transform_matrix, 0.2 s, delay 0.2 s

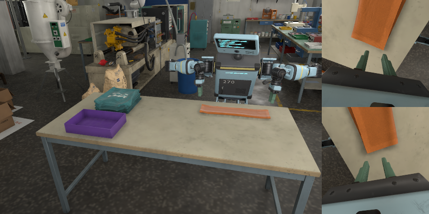R 422 -263 109, 15 8 -99, 99 -9 14, 37. L 423 249 97, 13 -9 -99, -98 -13 -12, 37. Base. Camera 2094 -105 788, -87 -25 -43, -26 96 -3
right matrix: 0.079 0.986 0.145 0.422 0.993 -0.091 0.076 -0.263 0.088 0.138 -0.986 0.109; gripper: 0.037
left matrix: 0.113 -0.985 0.134 0.423 -0.988 -0.125 -0.086 0.249 0.102 -0.123 -0.987 0.097; gripper: 0.037
base: 0.000 0.000 0.000

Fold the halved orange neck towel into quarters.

right matrix: 0.079 0.986 0.146 0.422 0.993 -0.091 0.076 -0.263 0.088 0.139 -0.986 0.109
left matrix: 0.322 -0.941 0.105 0.431 -0.939 -0.332 -0.093 0.248 0.122 -0.068 -0.990 0.097
